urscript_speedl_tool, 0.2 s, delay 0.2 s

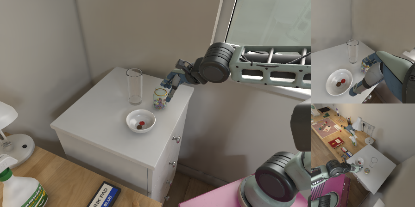R 52 423 550, -52 85 -12, -12 7 99, 78, tips 13 -6 105, 18 85 106, 3 85 105, -11 85 102, -24 85 88. Camera 1465, 2 66 75, 100 -4 0

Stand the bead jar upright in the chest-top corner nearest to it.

speedl(in_tool([0.009, 0.169, 0.035, -0.31, -0.37, 0.33]), a=5)
rq_move(8)
set_thumb([0.000, 0.000, 0.000])
set_index([0.000, 0.000, 0.000])
set_middle([0.000, 0.000, 0.000])
set_ring([0.000, 0.000, 0.000])
set_little([0.000, 0.000, 0.000])
